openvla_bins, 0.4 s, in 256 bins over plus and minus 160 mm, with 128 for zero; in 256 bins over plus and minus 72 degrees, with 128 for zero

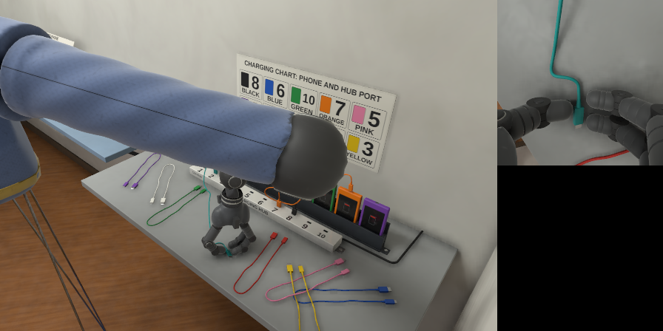R -62 256 1089, -9 88 47, 92 -12 38, 15, tips 0 -20 159, 15 16 160, -15 18 160. Base. Camera 1661, 1 -84 -54

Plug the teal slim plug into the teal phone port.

128 126 127 128 128 128 29 128 128 128 128 130 128 128 128 128 128 128 128
